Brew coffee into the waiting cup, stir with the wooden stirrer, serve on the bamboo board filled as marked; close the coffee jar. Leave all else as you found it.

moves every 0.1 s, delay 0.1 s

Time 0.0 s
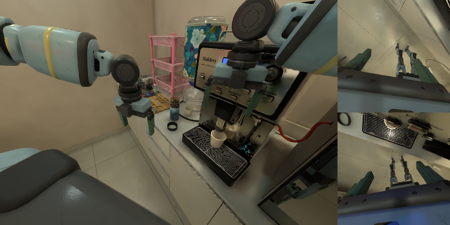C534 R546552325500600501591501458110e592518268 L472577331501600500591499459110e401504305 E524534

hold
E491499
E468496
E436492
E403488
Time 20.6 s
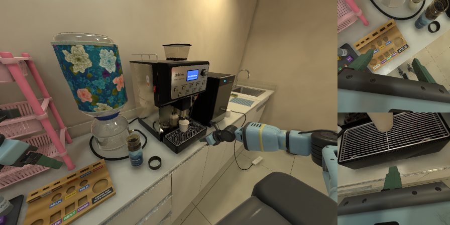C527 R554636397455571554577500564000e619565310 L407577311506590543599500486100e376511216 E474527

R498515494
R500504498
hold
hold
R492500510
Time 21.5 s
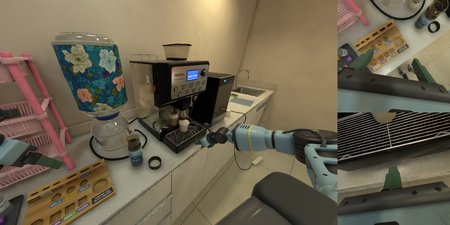C527 R549640402457573553577500564000e612567317 L407577310506590543599500486100e376512216 E474527

R493498508
R494500507
R493501507
R493500508
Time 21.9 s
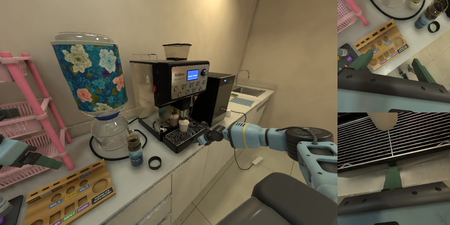C527 R546639405457573553577500564000e609568320 L407576310506590543599500486100e376511216 E474527

R494500508
R496500505
hold
hold
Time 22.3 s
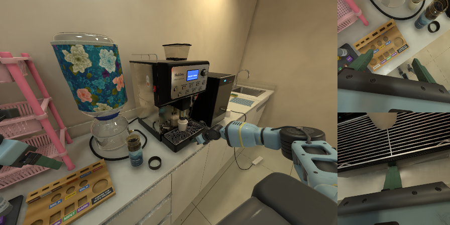C527 R545640407457574552577500564000e607568321 L407576310506590543599500486100e376511216 E474527

hold
R504498493
R514496483
R521487483502500502500
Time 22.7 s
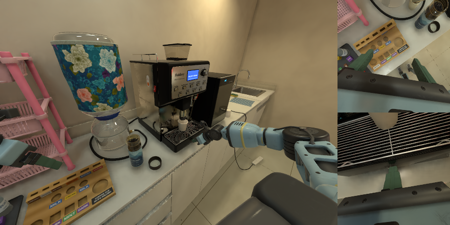C527 R549638402457573553577500564000e612567317 L407577310506590543599500486100e377511215 E474527

R520470491505500505500
R516454503508500507500
R512445513509499508500
R510441517509499508500
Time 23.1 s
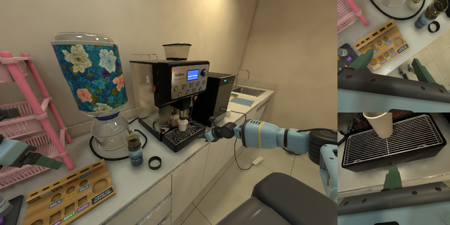C527 R555620404450563560577500564000e620563309 L407576310506590543599500486100e376511216 E474527

R510441517509500508500
R511441517509500508500
R512441517509500508500
R511441517510500508500
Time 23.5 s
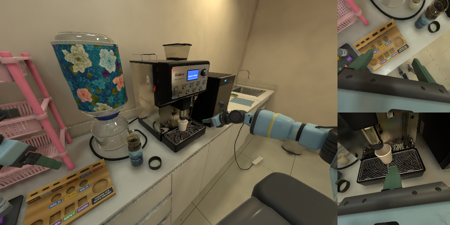C527 R560594411444548567577500564000e623560306 L407576310506590543599500486100e376511216 E474527

R512441517511500509500
R512441517511500510500
R512441518511500509500e497493504
R512441518511500509500
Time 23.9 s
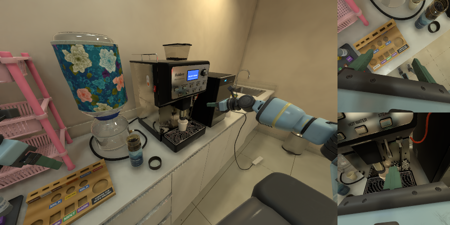C527 R565568419438528574577500564000e623558306 L407576310506590543599500486100e376511216 E474527

R512443517510500509500
R509457513508500507500
R507469509506500505500
R503484504503500503500
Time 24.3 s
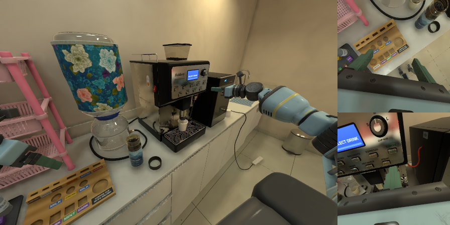C527 R570548425436512576576500564000e620556310 L407576310506590543599500486100e376511216 E474527

R501495501
hold
hold
R492500509
R485501518
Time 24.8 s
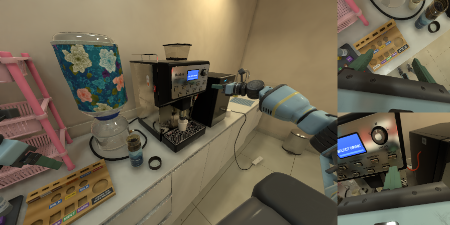C527 R569547427436510576577500564000e619556311 L407576310506590543599500486100e376511216 E474527

R482501520
R485501517
R488500513
R491499511
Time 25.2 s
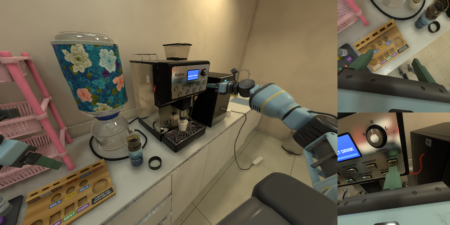C527 R563547433436511576576501564000e611557318 L407576310506590543599500486100e376511216 E474527

R492499510
R492500510
R493500508
R495500507
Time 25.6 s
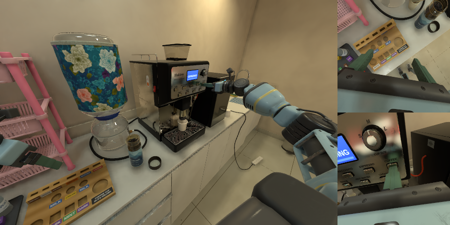C527 R560547437436511576576500565000e607557322 L407576311506590544599500486100e376512217 E474527

R500500501e504497496
R506500493e512497490
R512500486e517499486 L499500501
R516500481
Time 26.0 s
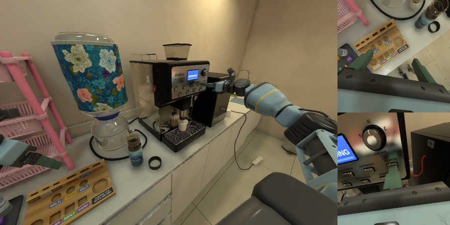C527 R563547433436511576577501564000e613556317 L407577311506590543599500486100e376511216 E474527

R516500482
R513500486
R506501492
hold
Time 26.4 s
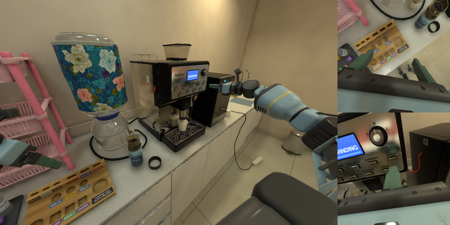C527 R568547427436511576577500564000e618557312 L407576311506590543599500486100e376512216 E474527

hold
hold
hold
L499500500
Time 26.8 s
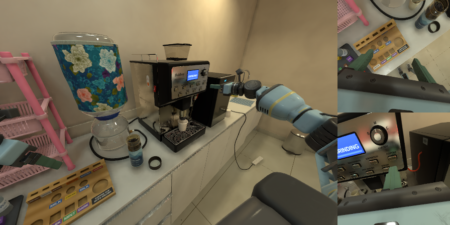C527 R568547427436511576577501564000e618556312 L407576311506590543599500486100e376511216 E474527

L497499499
L494498497500499500500
L491496496501497500500
L488495495501496499500e499498489
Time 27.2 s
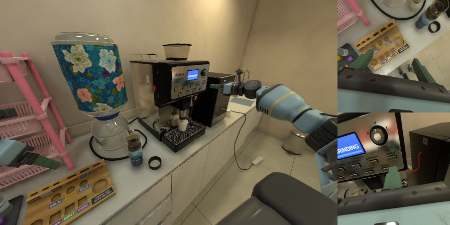C527 R568547427436511576577501564000e618556312 L404575310505590544599500488100e376512214 E474527

L485494493502496499500e499498486
L482493492502496499500e498498483
L481493490502495499500e497500481
L479492489503495498500e497501479
